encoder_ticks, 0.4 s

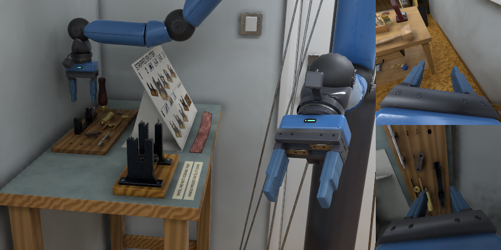R joints 27 33 60 0 -93 89, 568 -468 120, 1 0 -100, 90 -44 1, 56. L joints 42 -9 119 0 -55 167, 432 532 231, 61 55 -57, 55 -81 -18, 66. Torso joints 845. Base. Camera 776 984 514, -35 -88 -32, -93 37 1
2360,2423,2730,2050,995,3057,56,2528,1945,3404,2052,1421,3944,66,845,0,0,2048

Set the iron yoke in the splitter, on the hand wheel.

2363,2445,2644,2047,1054,3056,56,2527,1945,3404,2052,1421,3945,66,845,0,0,2048
